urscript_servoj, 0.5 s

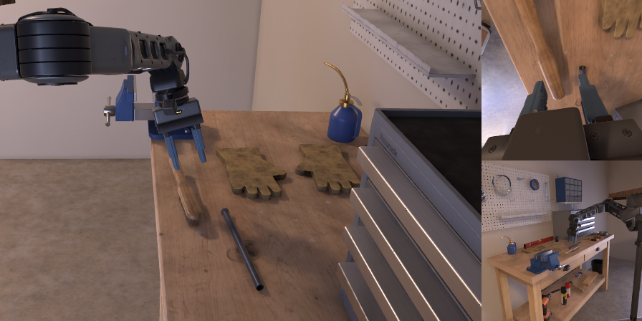R joints 92 107 -101 116 81 -80 -23, 673 -380 984, 2 -35 -94, 74 -62 25, 46. Torso joints 304. Camera -250 -1123 1571, 75 50 -44, 58 -81 8
servoj([1.5983, 1.8595, -1.7627, 2.0194, 1.4124, -1.4015, -0.3946])
rq_move(129)
set_torso([0.304])

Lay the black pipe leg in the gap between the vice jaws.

servoj([1.5639, 1.7818, -1.8431, 1.6819, 1.4665, -1.4092, -0.7316])
